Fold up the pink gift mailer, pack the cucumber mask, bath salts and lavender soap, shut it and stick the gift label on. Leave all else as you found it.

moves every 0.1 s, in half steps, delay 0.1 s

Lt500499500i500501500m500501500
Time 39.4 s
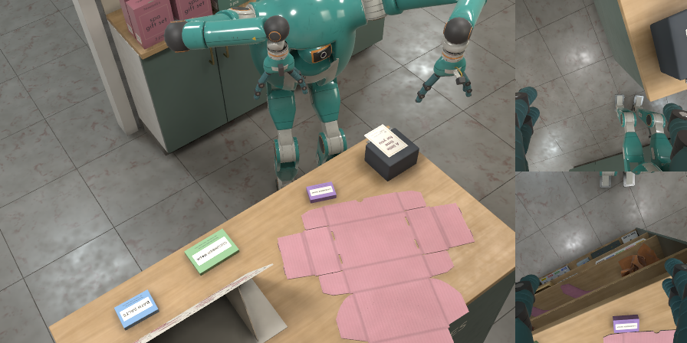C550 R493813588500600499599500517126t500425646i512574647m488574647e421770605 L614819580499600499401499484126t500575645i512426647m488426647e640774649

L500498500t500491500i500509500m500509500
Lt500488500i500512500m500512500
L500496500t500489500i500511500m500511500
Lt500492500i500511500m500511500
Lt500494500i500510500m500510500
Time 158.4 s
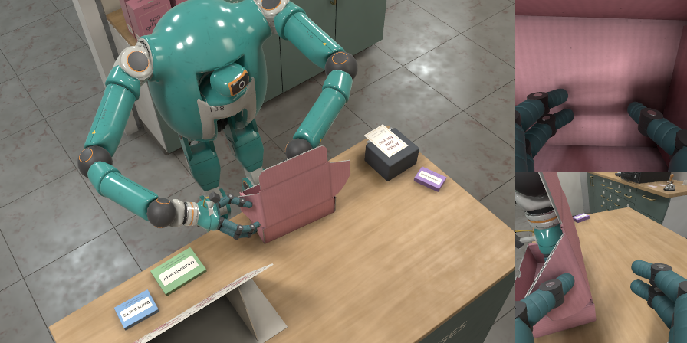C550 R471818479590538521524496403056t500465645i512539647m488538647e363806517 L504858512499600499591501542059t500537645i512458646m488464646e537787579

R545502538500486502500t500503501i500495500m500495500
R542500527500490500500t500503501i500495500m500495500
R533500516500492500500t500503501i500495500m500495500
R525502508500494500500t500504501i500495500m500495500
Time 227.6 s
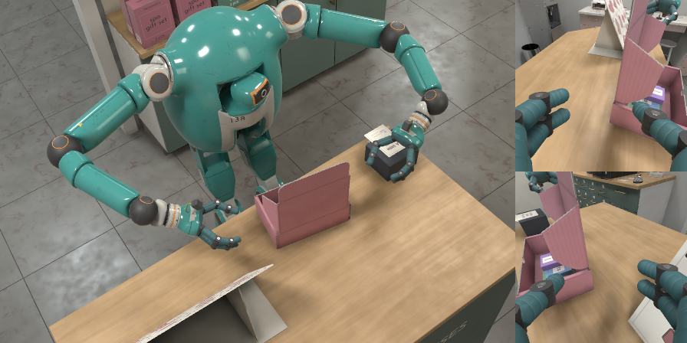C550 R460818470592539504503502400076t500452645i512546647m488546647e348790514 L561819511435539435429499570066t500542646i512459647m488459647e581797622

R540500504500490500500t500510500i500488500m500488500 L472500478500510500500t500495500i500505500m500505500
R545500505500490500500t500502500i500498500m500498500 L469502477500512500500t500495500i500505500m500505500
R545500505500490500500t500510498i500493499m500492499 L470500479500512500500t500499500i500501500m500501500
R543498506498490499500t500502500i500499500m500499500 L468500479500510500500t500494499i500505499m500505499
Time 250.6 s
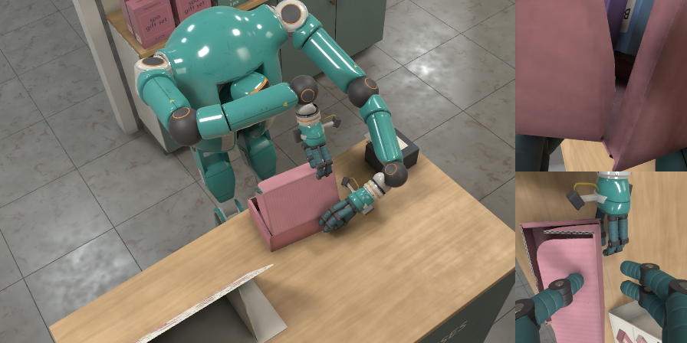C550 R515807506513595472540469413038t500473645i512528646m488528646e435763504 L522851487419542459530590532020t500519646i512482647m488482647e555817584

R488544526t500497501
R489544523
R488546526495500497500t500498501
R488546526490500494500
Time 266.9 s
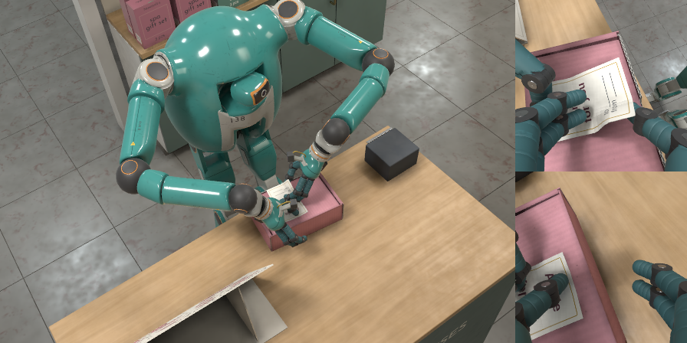C550 R501841483556581517512513402067t500457646i512540647m488541647e396795495 L496836509445582485480504598037t500531645i512477646m488477646e563791584

L502514500t500502500i500501500m500501500
Rt500505500 Lt500492498i500508498m500508498
L500508502t500484496i500514496m500513497
Lt500482495i500514496m500514496
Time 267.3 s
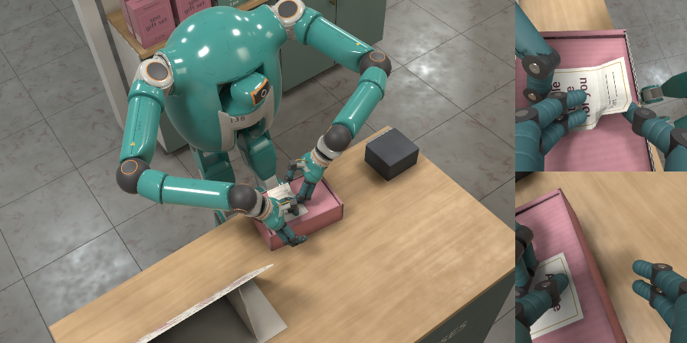C550 R501841483556581517512513402067t500457646i512540647m488541647e396795495 L497838509444582490472492596035t500529645i512477646m488478646e562791582

Rt500504500 Lt500486496m500510497
L503502497t500490498i500503500m500508498
L502502501t500497500i500494502m500501500
L500502506t500510502i500480504m500488501e505492505
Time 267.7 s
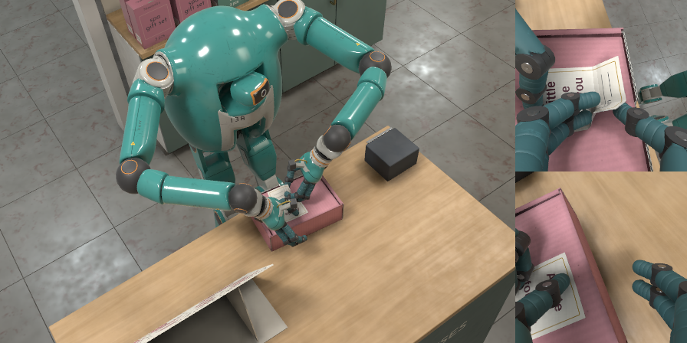C550 R501840483556581517512513402065t500458646i512540647m488541647e396795495 L496838510444582491472491596016t500521643i512491642m488484645e562791582

L498502509t500519502i500474503m500481501
L498500509t500522502i500477502m500479502
L500500506t500514501m500477502
L501502504t500505500m500478501
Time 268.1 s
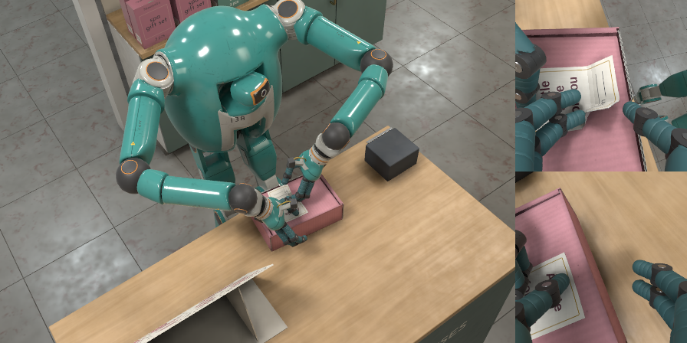C550 R501840483556581517512513401065t500458646i512540647m488541647e396795495 L496838512444583491472492596046t500535645i512468646m488475645e563790583

Rt500503500 L500502502m500478501
L502502500m500479501
Lm500480501
Lm500481500
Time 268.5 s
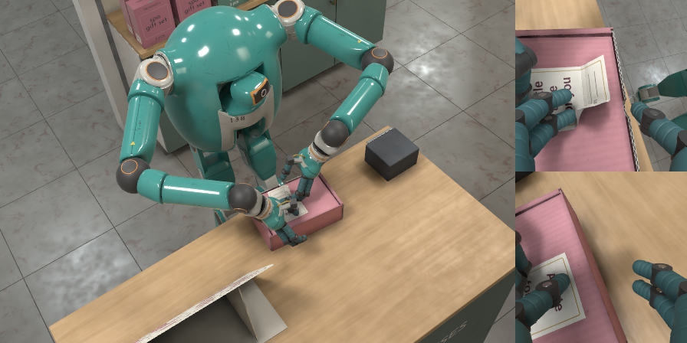C550 R501840483556581517511513401065t500458646i512540647m488541647e396795495 L495838513444583491473492596059t500540645i512462647m488466645e564790584

Lm500481500
Lm500481500
hold
hold
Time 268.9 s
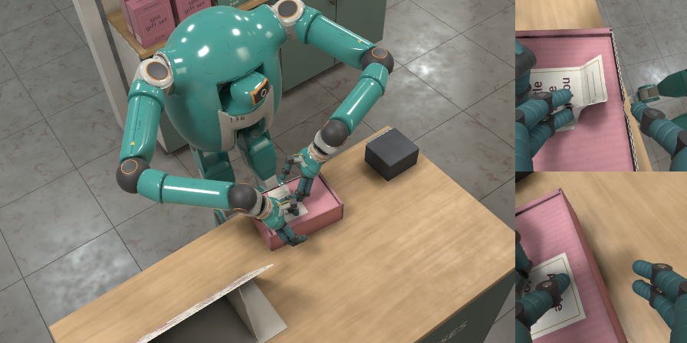C550 R501840483556581517511513401065t500458646i512540647m488541647e396795495 L495838513444582491473492596061t500540645i512462647m488462646e564790584

L503478497m500482501
Rt500502500 L502452500
L490436501m500488500
Rt500498500 L474438502m500492499
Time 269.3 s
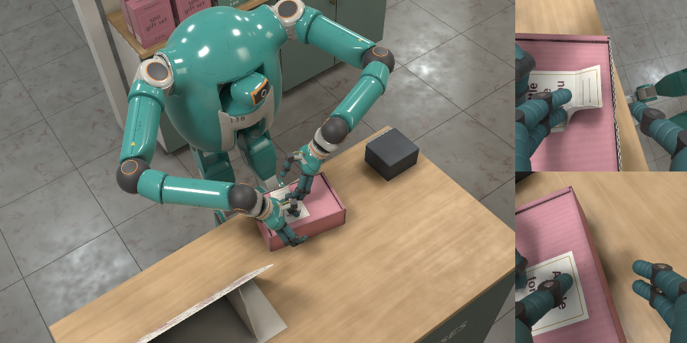C550 R501840483557581517511513401062t500462645i512540647m488541647e396795495 L495834514444583492473491596065t500540645i512462647m488454648e564788584

Rt500497500 L446456505m500495498
Rt500496501 L424478509m500499498
L430502507m500504499e482494480
L452524504m500507499e486504487
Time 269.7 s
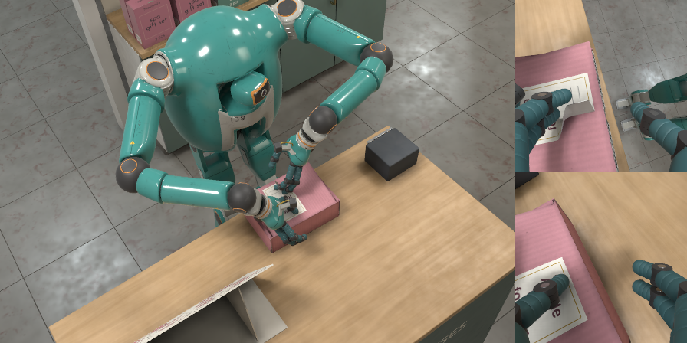C550 R501838483557580518511514402066t500458644i512540647m488541647e396794495 L488827516445583492472490595068t500540645i512462647m488448647e561784581

Rt500503502 L474538502m500511499
Rt500505502 L486540503m500514500
Rt500506501 L492536502m500515500
Rt500507501 L494528501m500515500
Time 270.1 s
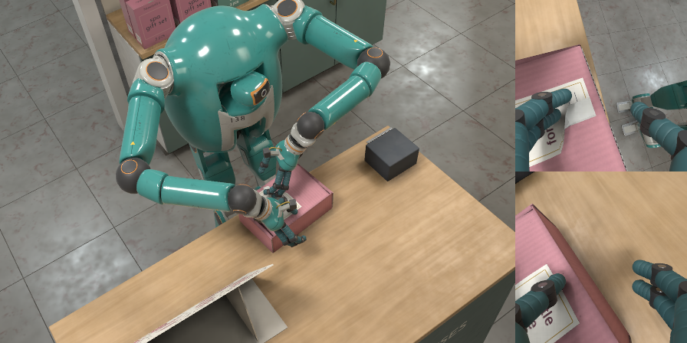C550 R500840483556581518512514402070t500454646i512540647m488541647e396795495 L480834517445583491471491595067t500540645i512462647m488450646e560787580

L497516503m500516500
Rt500508500 L504508507m500518499
L514504513m500519499
L523504517m500519499
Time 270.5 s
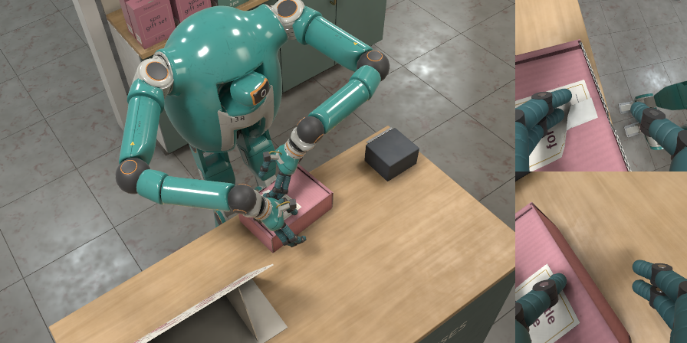C550 R500841483556581518512513402068t500455646i512540647m488541647e396795495 L480838517445583490472493596065t500540645i512462647m488455646e560789580

Rt500509500 L530506519m500518498
L532506519m500516498
Rt500510500 L531506517
Rt500510499 L531504517
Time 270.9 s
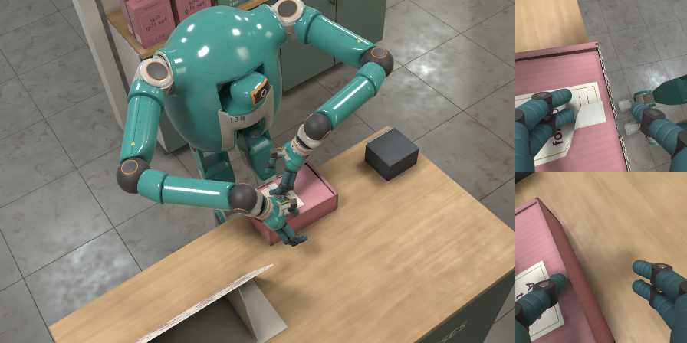C550 R501841484556581518512513402069t500455646i512540647m488541647e396795495 L484838519444582490473493596060t500540645i512462647m488464646e564790584

Rt500511499 L533506516m500509499
L531506515m500507499
L523506511m500505499
Rt500509499 Lm500504499
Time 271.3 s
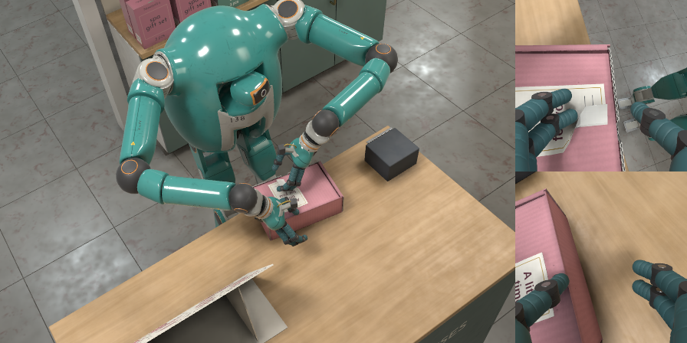C550 R501840484556581517511513402066t500458645i512540647m488541647e396795495 L490837522444582490473493596058t500540645i512462647m488468646e567790589

Lm500502499
Lm500501500
R495510495 Lm500501500
R495496495t500508500 Lm500499500
